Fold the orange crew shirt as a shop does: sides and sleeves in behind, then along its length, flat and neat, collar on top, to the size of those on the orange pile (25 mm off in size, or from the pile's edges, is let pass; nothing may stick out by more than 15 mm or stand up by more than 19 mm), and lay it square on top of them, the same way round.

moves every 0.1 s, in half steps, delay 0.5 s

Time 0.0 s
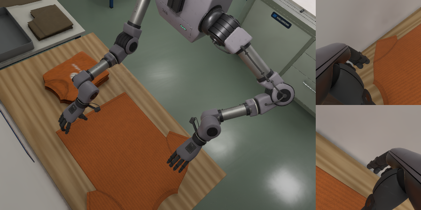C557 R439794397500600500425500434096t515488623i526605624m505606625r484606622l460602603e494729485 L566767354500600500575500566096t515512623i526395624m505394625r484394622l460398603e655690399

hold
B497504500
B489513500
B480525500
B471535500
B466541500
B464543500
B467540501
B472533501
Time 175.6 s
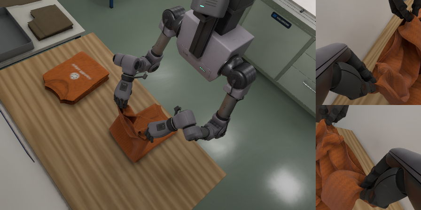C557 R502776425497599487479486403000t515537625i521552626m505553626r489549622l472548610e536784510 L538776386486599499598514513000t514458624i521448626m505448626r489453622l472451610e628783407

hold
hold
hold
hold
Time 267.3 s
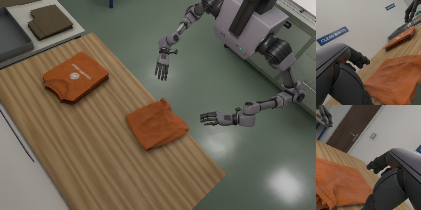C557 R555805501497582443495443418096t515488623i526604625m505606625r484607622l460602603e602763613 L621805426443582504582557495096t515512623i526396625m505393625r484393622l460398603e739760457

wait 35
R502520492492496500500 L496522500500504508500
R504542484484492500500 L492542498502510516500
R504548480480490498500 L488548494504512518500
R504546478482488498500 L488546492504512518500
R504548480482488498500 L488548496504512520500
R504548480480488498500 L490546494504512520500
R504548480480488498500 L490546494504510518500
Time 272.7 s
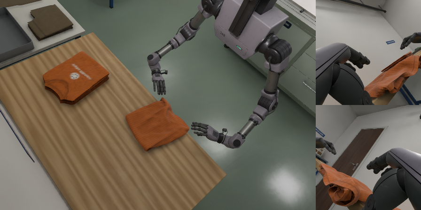C557 R556837487515553416509415448096t515488623i526604625m505606625r484607622l460602603e592781578 L611837424419553525551585484096t515512623i526396625m505393625r484393622l460398603e702780449

hold
hold
hold
hold
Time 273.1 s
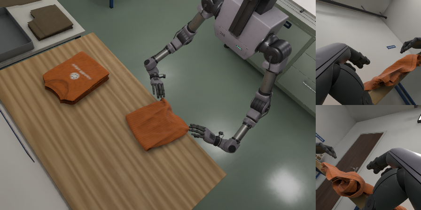C557 R556840485516549415510413452096t515488623i526604625m505606625r484607622l460602603e588782572 L609841424417549527547587484096t515512623i526396625m505393625r484393622l460398603e695781446

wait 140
R500500482 L476500508
R502500462 L454500517
R499498454 L442498519
R501498458 L448498519
R508500468 L460500518
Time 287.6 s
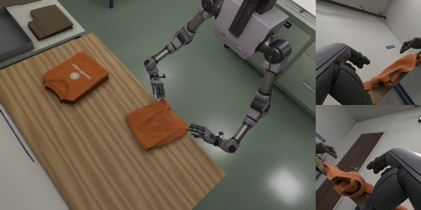C557 R556841485517550415510413451096t515488623i526604625m505606625r484607622l460602603e588782572 L610841424418550527547587484096t515512623i526396625m505393625r484393622l460398603e695781446

R512500476 L474500518
R516500476 L480500520
R520500476 L480502520
R516500478 L480500518
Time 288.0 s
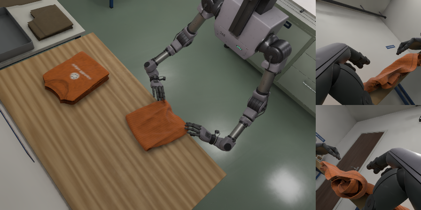C557 R556840479517550415510413451096t515488623i526604625m505606625r484607622l460602603e588783567 L602841427418550527547587484096t515512623i526396625m505393625r484393622l460398603e690782448

R514500480 L482498516
R508500488 L490500510
hold
hold
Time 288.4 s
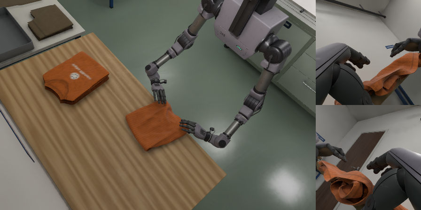C557 R559841472517550415510413451096t515488623i526604625m505606625r484607622l460602603e591784562 L594841432418550527547587484096t515512623i526396625m505393625r484393622l460398603e686783452

hold
hold
hold
hold
